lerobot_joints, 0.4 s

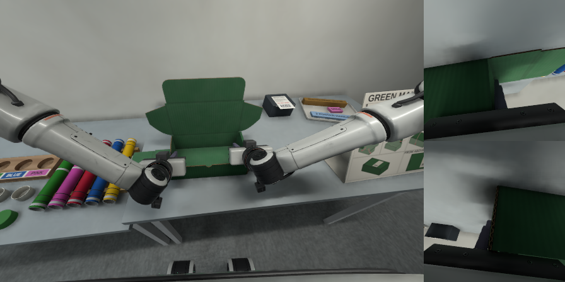R joints 99 30 -129 124 -160 72 -62, 521 -126 29, 79 3 -61, -5 100 0, 20. L joints 104 22 -139 128 -158 77 -47, 491 137 19, 79 3 -61, -3 100 1, 3. Torso joints 279. Base. Camera 142 -3 468, 68 -2 -73, -3 -100 0
{"right_j1.pos": 98.5, "right_j2.pos": 30.3, "right_j3.pos": -129.2, "right_j4.pos": 123.7, "right_j5.pos": -160.0, "right_j6.pos": 72.2, "right_j7.pos": -62.1, "right_grip.pos": 16, "left_j1.pos": 104.0, "left_j2.pos": 22.1, "left_j3.pos": -138.7, "left_j4.pos": 127.8, "left_j5.pos": -157.9, "left_j6.pos": 77.4, "left_j7.pos": -46.5, "left_grip.pos": 2, "t1.pos": 279.0, "forward.pos": 0.0, "left.pos": 0.0, "turn_left.pos": 0.0}

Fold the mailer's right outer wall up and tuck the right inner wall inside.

{"right_j1.pos": 101.2, "right_j2.pos": 28.8, "right_j3.pos": -131.8, "right_j4.pos": 123.8, "right_j5.pos": -159.1, "right_j6.pos": 70.9, "right_j7.pos": -59.6, "right_grip.pos": 11, "left_j1.pos": 104.6, "left_j2.pos": 22.1, "left_j3.pos": -138.5, "left_j4.pos": 128.0, "left_j5.pos": -157.3, "left_j6.pos": 77.3, "left_j7.pos": -46.8, "left_grip.pos": 0, "t1.pos": 275.6, "forward.pos": 0.0, "left.pos": 0.1, "turn_left.pos": 0.0}
